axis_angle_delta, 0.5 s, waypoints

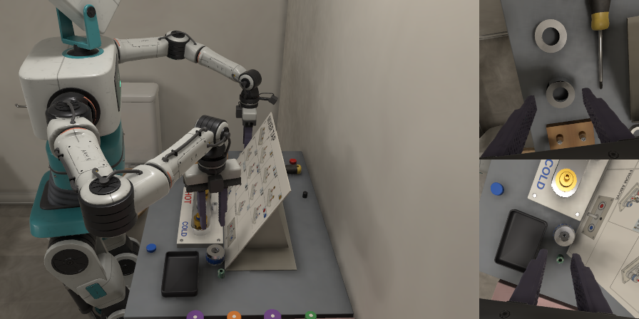R 351 -320 149, 0 0 -100, 100 8 0, 36. L 561 173 62, -1 0 -100, -19 -98 0, 70. Base. Camera 222 -1113 840, 20 82 -53, 98 -22 3

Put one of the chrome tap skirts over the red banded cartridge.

right position: 0.0 0.0 0.0
left position: -0.2 -0.1 -4.1; rotation: -0.49 -0.69 0.53 0.5
base: 0.0 0.0 0.0
